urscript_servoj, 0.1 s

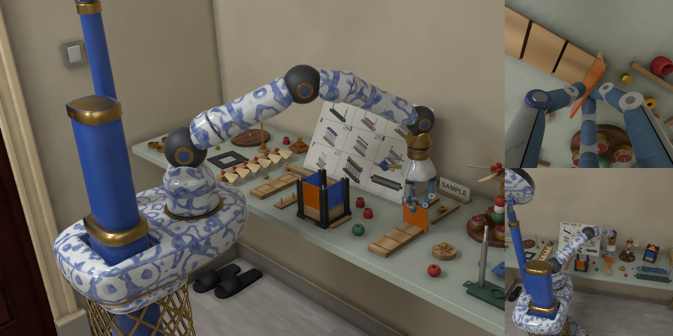R joints 38 59 4 61 -4 61 -35, 547 -358 76, 0 0 -100, 100 1 0, 3, tips 0 -13 147, 7 4 147, -6 4 147. Torso joints 532. Base. Camera -661 -1226 891, 55 72 -42, 77 -63 -8
servoj([0.6704, 1.0277, 0.0752, 1.0617, -0.0752, 1.0597, -0.6052])
rq_move(250)
set_thumb([0.000, -0.013, 0.147])
set_index([0.007, 0.004, 0.147])
set_middle([-0.006, 0.004, 0.147])
set_torso([0.532])
set_base([0.000, 0.000, 0.0000])

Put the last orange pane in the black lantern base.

rq_move(239)
set_thumb([0.000, 0.009, 0.135])
set_index([-0.015, -0.009, 0.128])
set_middle([0.018, -0.010, 0.127])
